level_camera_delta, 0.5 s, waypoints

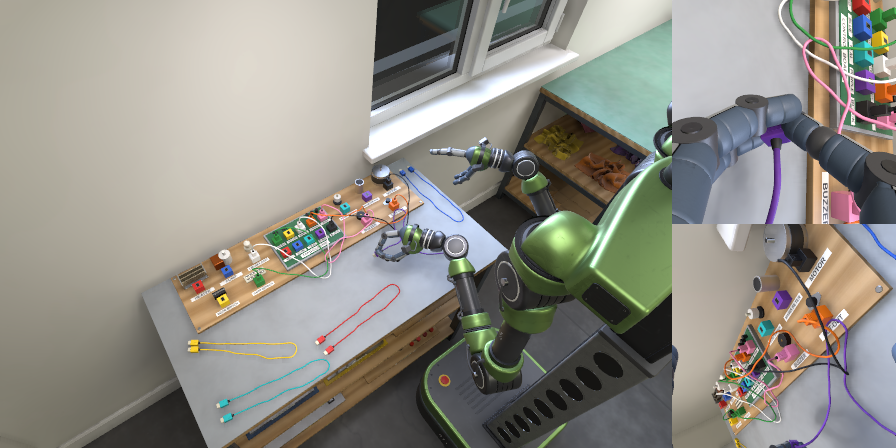R 345 969 974, -69 63 35, 64 76 -10, 126, tips 0 -75 146, 12 74 146, -12 74 146. L 122 1102 732, -80 60 3, -42 -60 67, 0, tips 0 7 143, 12 1 143, -12 -17 147. Base. Camera 1995, -1 79 61, 100 2 0

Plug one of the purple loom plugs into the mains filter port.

R500500500500501500500t500500501i500500500m500500500 L495475535530533512500t500489495i500504498m500522490 B500500500
